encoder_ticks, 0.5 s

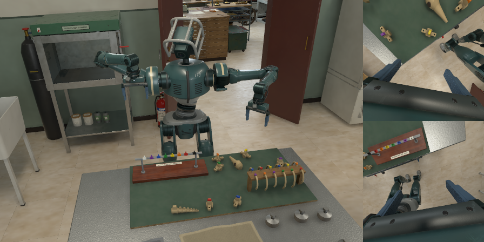R joints 0 119 32 123 -48 98 -136, 289 -301 414, 0 0 -100, 0 -100 0, 110. L joints 82 95 -78 129 93 -93 -10, 304 387 221, 0 0 -100, -70 -72 0, 110. Torso joints 495. Base. Camera 1779 -126 1079, -87 4 -49, 7 100 -3
2050,3398,2417,3445,1498,3161,504,110,2978,3124,1159,3512,3106,995,1932,110,495,0,0,2048

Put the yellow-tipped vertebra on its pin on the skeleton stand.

2049,3402,2420,3446,1502,3160,507,110,2978,3129,1158,3511,3106,999,1927,110,495,29,-42,1994
